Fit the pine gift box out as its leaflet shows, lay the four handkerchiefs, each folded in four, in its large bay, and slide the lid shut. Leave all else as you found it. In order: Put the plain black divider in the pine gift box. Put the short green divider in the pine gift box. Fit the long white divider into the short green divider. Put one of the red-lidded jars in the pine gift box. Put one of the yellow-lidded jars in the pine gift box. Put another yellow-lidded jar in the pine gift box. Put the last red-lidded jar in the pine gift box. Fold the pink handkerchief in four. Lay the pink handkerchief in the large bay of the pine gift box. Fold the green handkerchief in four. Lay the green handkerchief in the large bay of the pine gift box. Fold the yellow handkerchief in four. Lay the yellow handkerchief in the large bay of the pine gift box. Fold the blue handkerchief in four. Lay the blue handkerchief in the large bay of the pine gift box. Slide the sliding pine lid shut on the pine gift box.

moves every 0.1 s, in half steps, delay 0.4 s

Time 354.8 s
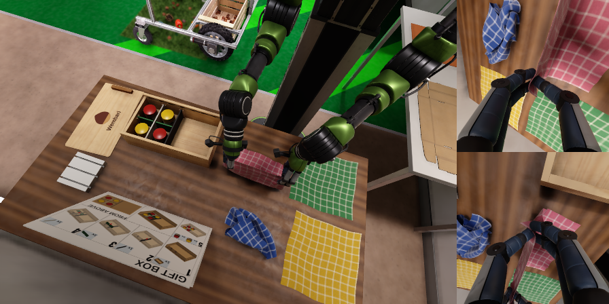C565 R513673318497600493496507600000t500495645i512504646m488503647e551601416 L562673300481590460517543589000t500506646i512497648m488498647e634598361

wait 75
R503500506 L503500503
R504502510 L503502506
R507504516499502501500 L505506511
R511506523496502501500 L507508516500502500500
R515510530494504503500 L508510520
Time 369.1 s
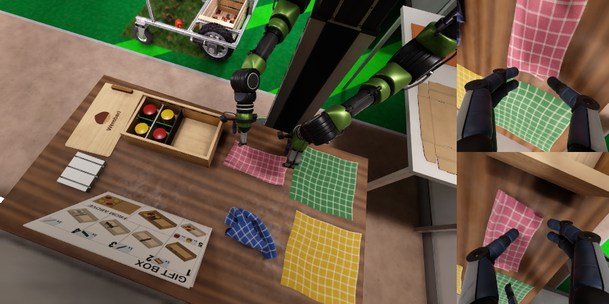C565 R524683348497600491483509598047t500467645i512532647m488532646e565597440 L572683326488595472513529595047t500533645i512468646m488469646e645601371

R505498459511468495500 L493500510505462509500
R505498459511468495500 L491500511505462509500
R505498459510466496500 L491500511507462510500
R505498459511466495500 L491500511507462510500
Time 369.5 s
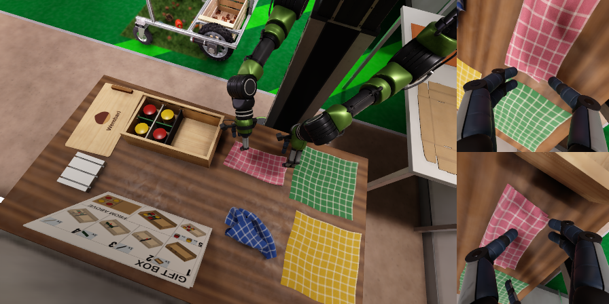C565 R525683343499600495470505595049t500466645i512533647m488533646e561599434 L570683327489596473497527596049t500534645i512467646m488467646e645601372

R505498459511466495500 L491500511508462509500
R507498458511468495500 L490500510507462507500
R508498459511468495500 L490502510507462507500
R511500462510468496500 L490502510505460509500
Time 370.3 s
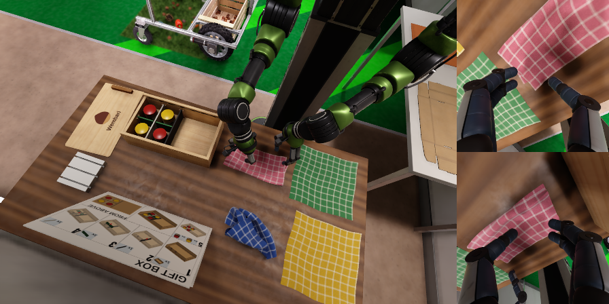C565 R527683329504600509437496578049t500466645i512533647m488533646e549601414 L567684330492597476453517587049t500534645i512467646m488467646e648601374

R527510482507474496500 L466512513498464507500
R529512484506474497500 L464512512498464507500
R530512485506474497500 L464512512498464507500
R530514485506474497500 L464512512498464507500
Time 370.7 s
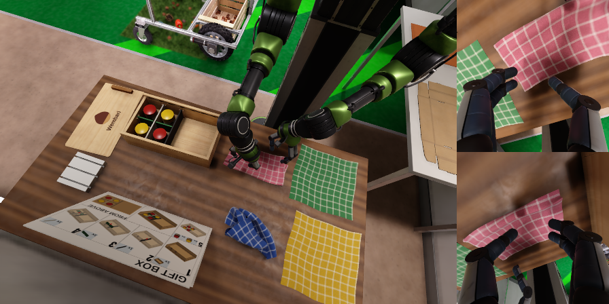C565 R529684324504599515424493565049t500466645i512533647m488533646e545601404 L564685332493597476434514574049t500534645i512467646m488467646e649601375

R530514485506474497500 L464512512498464507500
R530514485506472494500 L464512512498464507500
R529512484504474496500 L466512513498466507500
R529510487504476496500 L469510513498468507500
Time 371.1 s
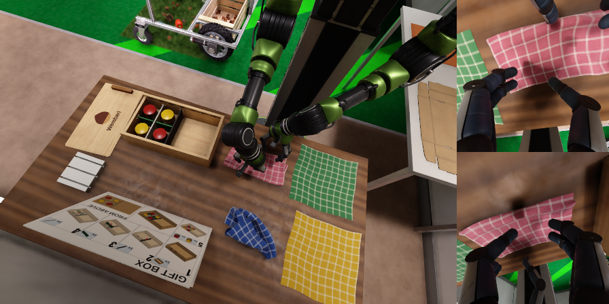C565 R534687321503598519415492552049t500466645i512533647m488533646e544599397 L558687333495596474420512559049t500534645i512467646m488467646e647601374

R526508489506478497500 L471508511498472507500
R519506491504484499500 L480506508500480506500
R514504495501490499500 L487504507500486503500
R509502497500494500500
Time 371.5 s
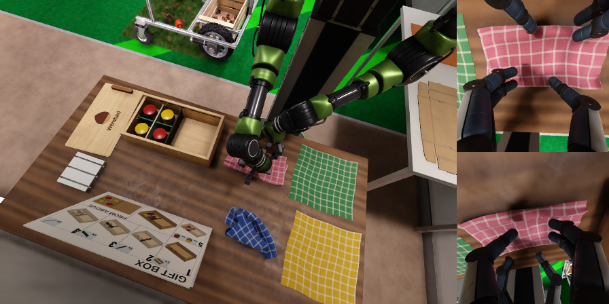C565 R539689318502597523408493538049t500466645i512533647m488533646e543597389 L552689335497596472409509541049t500534645i512467646m488467646e644601373

hold
hold
hold
R501500501 L500502500
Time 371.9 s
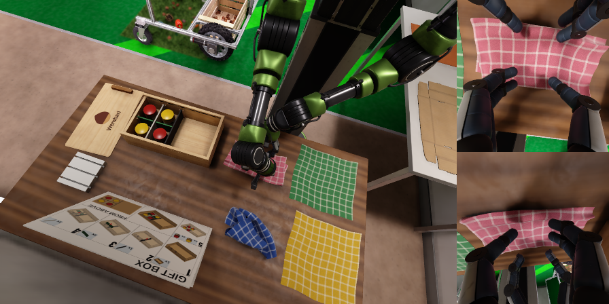C565 R542690317501597525405493530049t500466645i512533647m488533646e542595383 L548690336498596472405507530049t500534645i512467646m488467646e641600373

R501504501 L501504501
R500510503 L501510501
R500514503 L503516503
R501520504 L503522503
R501522504 L503524503499498501500
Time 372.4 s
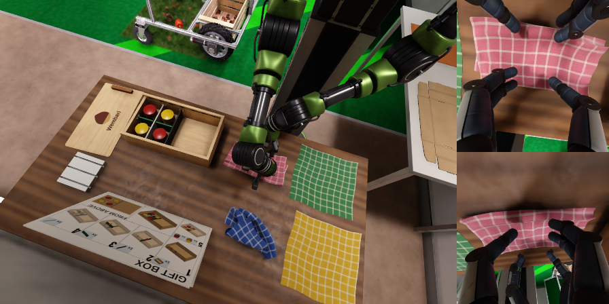C565 R542691317500597525404493529049t500466645i512533647m488533646e543595383 L548691336498596472405507529049t500534645i512467646m488467646e640600373

R503524506 L503524503
R501520504 L503522503
R503514503 L503516503
R501508501 L501510501
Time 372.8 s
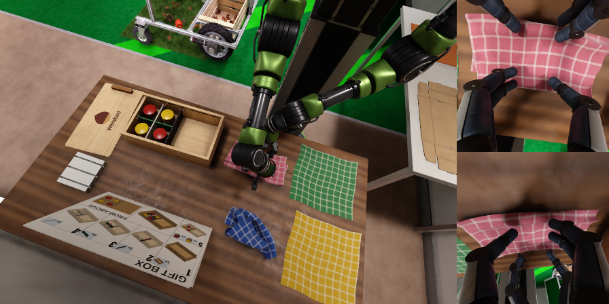C565 R542693317500597525404493529049t500466645i512533647m488533646e542595381 L548693336498596472405507529049t500534645i512467646m488467646e639600373

R501504501501500499500
R501502501
hold
hold
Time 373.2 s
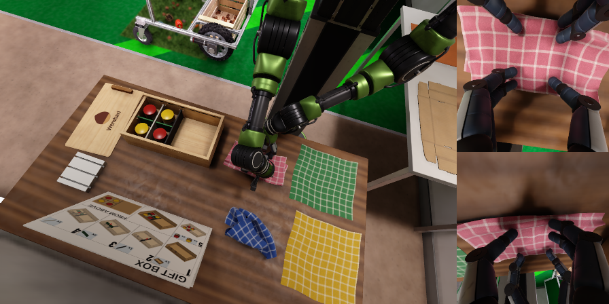C565 R542697317500597525405493529049t500466645i512533647m488533646e542594379 L548697337498596471404506528049t500534645i512467646m488467646e637600372

hold
hold
hold
R503500503 L501500501
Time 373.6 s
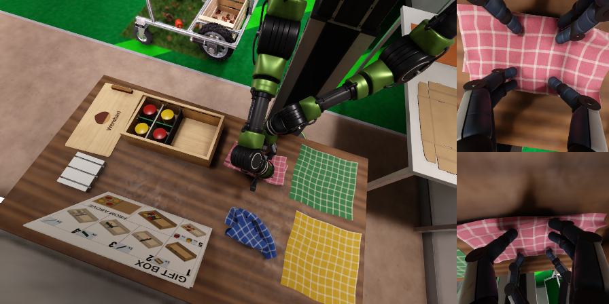C565 R542697317501597526404493529049t500466645i512533647m488533646e541593377 L548697336498596471404506528049t500534645i512467646m488467646e637600372

L501502501
hold
R501500501 L501502501
L501502501
L501502501
R500500503
L500502500
hold
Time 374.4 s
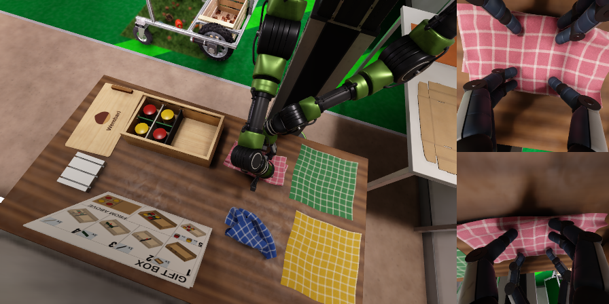C565 R542698318501597526404493529049t500466645i512533647m488533646e541593377 L548698336498596471404506528049t500534645i512467646m488467646e637600372

R501500501 L500502500
hold
L503502500
hold
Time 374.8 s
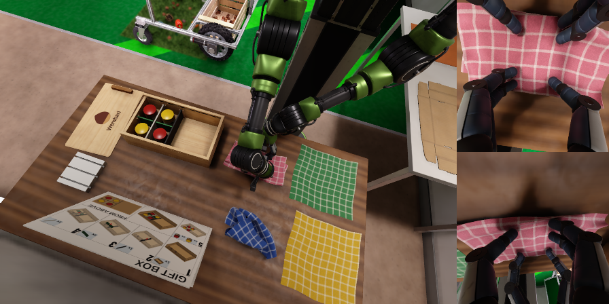C565 R542698318501597526404493529049t500466645i512533647m488533646e541593377 L548698336498596471404506528049t500534645i512467646m488467646e636599372

hold
hold
hold
R501500501
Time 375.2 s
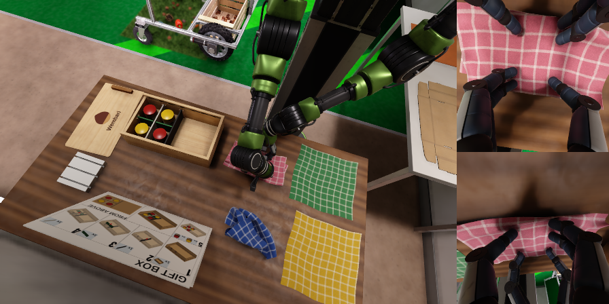C565 R542698318501597526404493529049t500466645i512533647m488533646e541593377 L548699336498596471404506528049t500534645i512467646m488467646e636599372

Lt500501501
hold
R501500501
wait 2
R500500503
hold
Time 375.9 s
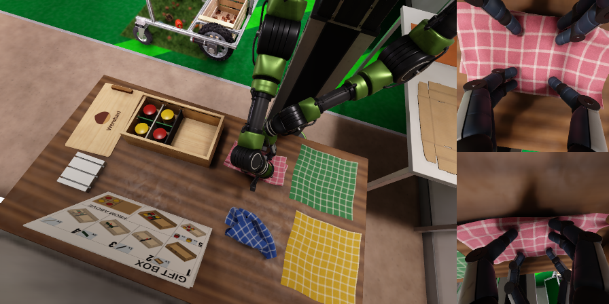C565 R542698318501597526404493529049t500466645i512533647m488533646e541593377 L548699336497596471404506528049t500534646i512467646m488467646e636599372

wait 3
Lt500501500
R501500501
hold
R503502503 L501500501
hold
R501500501 L501502501
Rt500498501
hold
hold
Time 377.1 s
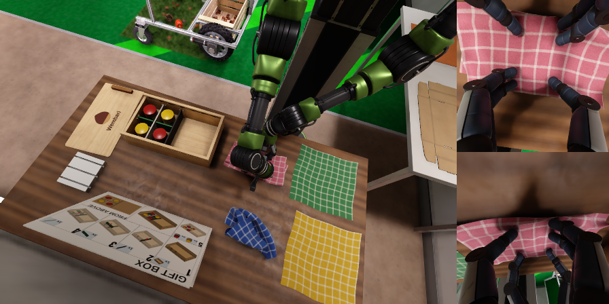C565 R542699318501597526404493529049t500467645i512533647m488533646e541592376 L548699336497596471404506528049t500534646i512467646m488467646e636599372

Rt500505500i500495500m500495500 Lt500495500i500505500m500505500
hold
Ri500495500
Rt500505500i500495500m500495500 Lt500495500i500505500m500505500
Rt500505500i500495500m500495500 Lt500495500m500505500
Rt500505500i500495500 Lt500495500i500504500m500505500
Rt500505500i500495500m500495500 Lt500495500i500504500m500505500
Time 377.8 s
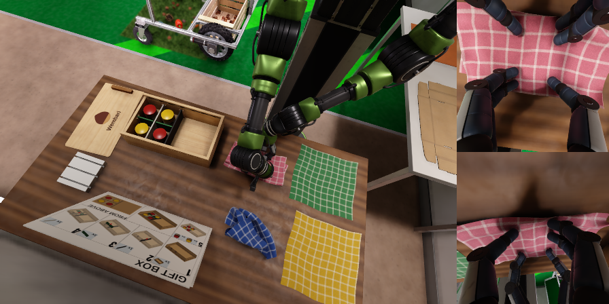C565 R542699318501597526404494529044t500469646i512530647m488530646e541592376 L548699336497596471404506528044t500532645i512470646m488470646e636599371

Rt500505500i500495500m500496500 Lt500495500i500504500m500505500
Rt500505500i500495500m500496500 L503502500t500495500i500504500m500505500
R501502504t500505500i500495500m500496500 Lt500495500i500504500m500505500
Rt500505500i500495500m500496500 Lt500495500i500504500m500505500
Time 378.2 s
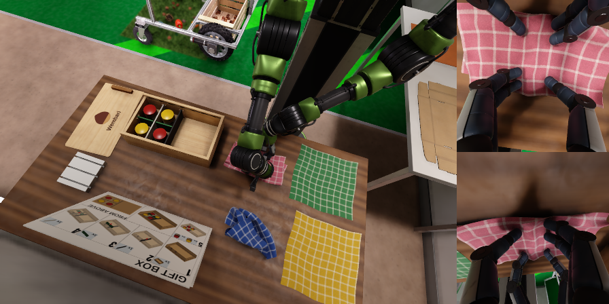C565 R542699318501597526404494529034t500474645i512525647m488524646e541592376 L548699336497596471404506528035t500527645i512475646m488475646e636599371

R501500501t500505500i500495500m500496500 Lt500495500i500504500
R501500501t500505500i500495500m500496500 Lt500495500i500504500m500505500
Rt500505500i500495500m500496500 L501500501t500495500i500504500m500505500
Rt500505500i500495500m500496500 Lt500495500i500504500m500505500
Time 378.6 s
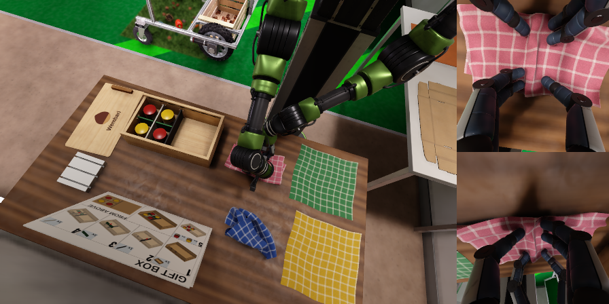C565 R542699318501597526404493529023t500479645i512520647m488520646e541592376 L548699336498596471404506528025t500522645i512480646m488480646e636599371

Rt500505500i500495500m500496500 L501502501t500495500i500504500m500505500
Rt500505500i500495500m500495500 Lt500495500i500504500m500505500
Rt500505500i500495500m500495500 Lt500495500i500504500m500505500
R503500503t500505500i500495500m500495500 Lt500495500i500504500m500505500
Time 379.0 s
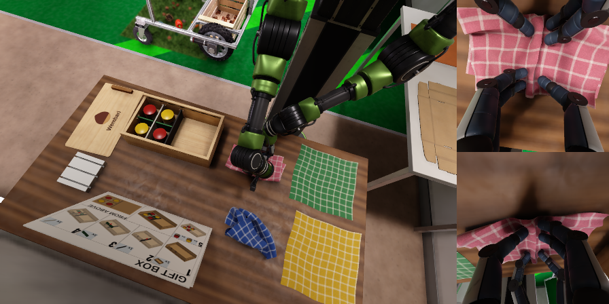C565 R542699318501597526404493529014t500485646i512515647m488515646e541592376 L548699336498596471404507528015t500516646i512484646m488483647e636599371

R501498501t500506500i500495500m500495500 L500500503t500495500i500504500m500505500
Rt500506500i500494500m500495500 Lt500495500i500505500m500506500
R501500501t500506500i500494500m500495500 Lt500495500i500505500m500506500
Rt500502499i500493499m500494499 L501502501t500495500i500505500m500506500
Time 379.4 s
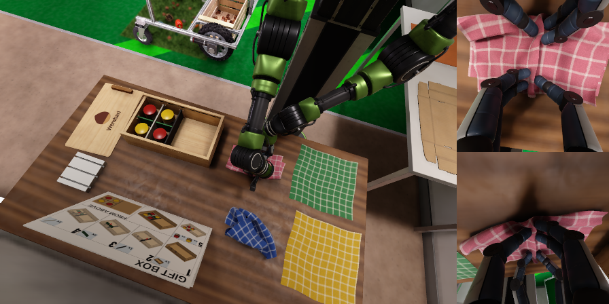C565 R542699318501597526405493529004t500490646i512511647m488510647e541593376 L548699336498596471404507528005t500510646i512488646m488486647e636599371

Ri500498499m500492499 Lt500498499i500506499m500508499
R501500501t500510496i500493497m500493497 Li500507499m500509499
Rt500516493i500489495m500490495 L501502501t500493497i500505498m500506498
Rt500521490i500485494m500487493 Lt500487494i500508496m500509495
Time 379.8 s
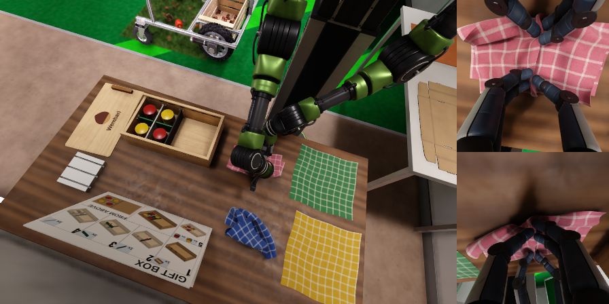C565 R542698318501597526404493529000t500494647i512509648m488508648e541593377 L548698336498596471404507528000t500506647i512492647m488489648e636599372

Rt500516492i500487495m500489495 L500502503t500481491i500512494m500513494
Rt500517491i500486494m500488494 L501500504t500480490i500514493m500514493
Rt500517491 L501500504
hold
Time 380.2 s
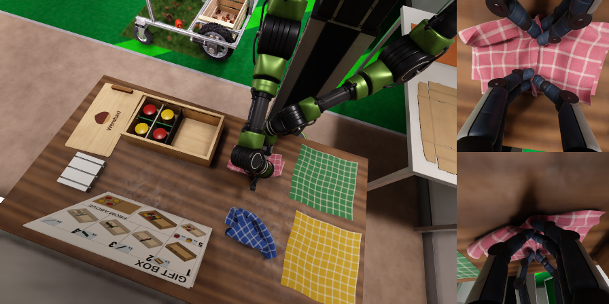C565 R542698318501597526404493529000t500495647i512508647m488505647e541593377 L548698336498596471404507528000t500508647i512494648m488491648e636599372

Rm500490495
hold
hold
R501496499 L503498503
